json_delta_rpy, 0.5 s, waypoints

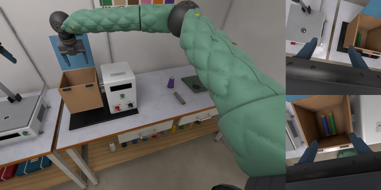R 880 109 1268, 21 0 -98, 1 -100 0, 82. L 799 379 1354, 50 0 -86, 1 -100 0, 80. Camera 148 -21 1598, 71 -25 -65, -32 -95 1

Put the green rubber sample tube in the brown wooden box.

{"right": {"position": {"x": -25.9, "y": -12.3, "z": 47.1}, "rotation": {"roll": -0.3, "pitch": -13.5, "yaw": 0.0}, "grip": 1.00}, "left": {"position": {"x": -0.1, "y": 0.2, "z": 0.0}}}
